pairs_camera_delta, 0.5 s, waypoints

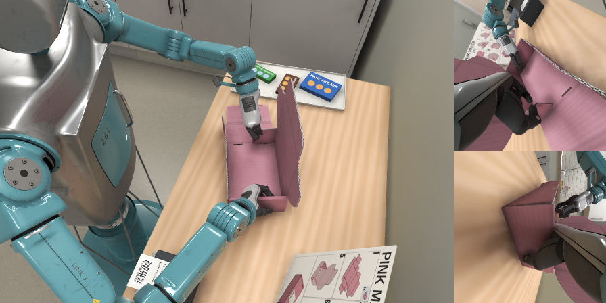R 114 156 900, 65 43 62, 0 -82 58, 4, tips 16 44 123, 21 63 124, 4 63 125. L 91 -59 1004, 32 48 82, -9 -84 53, 3, tips 18 -32 106, 18 -56 109, 7 -45 63. Base. Camera 848, 0 -58 -81

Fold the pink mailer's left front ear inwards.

R: position x=+1 y=+11 z=+9 rotation rx=-0.8 ry=+1.5 rz=-1.3 grip=-4 thumb thumb_x=+3 thumb_y=+28 thumb_z=-16 index index_x=-1 index_y=-14 index_z=-6 middle middle_x=+1 middle_y=-9 middle_z=-4 | L: position x=-32 y=-75 z=+9 rotation rx=+8.1 ry=-9.6 rz=+0.9 grip=+25 thumb thumb_x=-3 thumb_y=+15 thumb_z=+0 index index_x=-3 index_y=-20 index_z=-1 middle middle_x=+0 middle_y=+2 middle_z=+11 | base forward=+0 left=+0 turn_left=+0.0
